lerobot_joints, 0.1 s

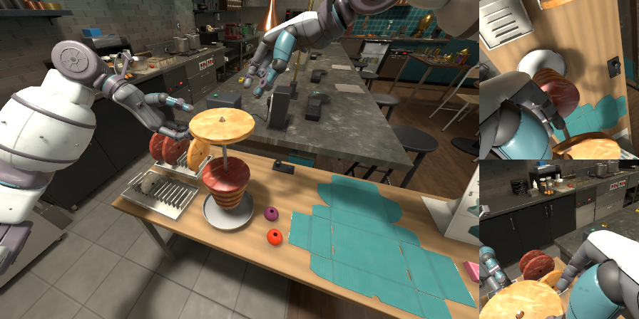R joints 153 47 -108 113 115 -40 49, 646 16 489, -25 52 -82, 90 43 0, 24, tips 22 26 153, 22 89 155, 9 54 93. L joints 70 49 -14 111 111 -97 136, 629 191 402, -8 -100 -5, -5 -4 100, 37, tips 21 -30 153, 29 -87 155, 6 -87 155. Torso joints 432. Base. Head 6 41. Camera 222 8 623, 75 8 -66, 10 -99 0
{"right_j1.pos": 153.0, "right_j2.pos": 47.0, "right_j3.pos": -108.5, "right_j4.pos": 113.2, "right_j5.pos": 115.3, "right_j6.pos": -39.6, "right_j7.pos": 48.6, "right_grip.pos": 21, "right_thumb_x.pos": 21.6, "right_thumb_y.pos": 26.3, "right_thumb_z.pos": 153.1, "right_index_x.pos": 22.5, "right_index_y.pos": 88.6, "right_index_z.pos": 154.6, "right_middle_x.pos": 8.6, "right_middle_y.pos": 53.8, "right_middle_z.pos": 92.9, "left_j1.pos": 69.7, "left_j2.pos": 49.0, "left_j3.pos": -13.7, "left_j4.pos": 110.6, "left_j5.pos": 110.6, "left_j6.pos": -96.8, "left_j7.pos": 135.6, "left_grip.pos": 31, "left_thumb_x.pos": 21.4, "left_thumb_y.pos": -29.9, "left_thumb_z.pos": 153.2, "left_index_x.pos": 29.4, "left_index_y.pos": -87.3, "left_index_z.pos": 154.6, "left_middle_x.pos": 5.8, "left_middle_y.pos": -87.4, "left_middle_z.pos": 154.6, "t1.pos": 431.7, "forward.pos": 0.0, "left.pos": 0.0, "turn_left.pos": 0.0, "pan.pos": 5.8, "tilt.pos": 41.3}

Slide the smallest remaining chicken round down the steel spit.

{"right_j1.pos": 151.5, "right_j2.pos": 43.7, "right_j3.pos": -106.8, "right_j4.pos": 116.4, "right_j5.pos": 107.6, "right_j6.pos": -37.5, "right_j7.pos": 58.9, "right_grip.pos": 16, "right_thumb_x.pos": 21.7, "right_thumb_y.pos": 31.1, "right_thumb_z.pos": 152.5, "right_index_x.pos": 22.9, "right_index_y.pos": 83.7, "right_index_z.pos": 153.7, "right_middle_x.pos": 8.6, "right_middle_y.pos": 53.7, "right_middle_z.pos": 92.3, "left_j1.pos": 71.8, "left_j2.pos": 52.4, "left_j3.pos": -15.0, "left_j4.pos": 110.2, "left_j5.pos": 106.6, "left_j6.pos": -99.3, "left_j7.pos": 133.2, "left_grip.pos": 29, "left_thumb_x.pos": 21.4, "left_thumb_y.pos": -30.4, "left_thumb_z.pos": 153.1, "left_index_x.pos": 29.4, "left_index_y.pos": -86.8, "left_index_z.pos": 154.6, "left_middle_x.pos": 5.8, "left_middle_y.pos": -86.0, "left_middle_z.pos": 154.2, "t1.pos": 431.4, "forward.pos": -0.1, "left.pos": -0.1, "turn_left.pos": 0.0, "pan.pos": 5.9, "tilt.pos": 41.2}
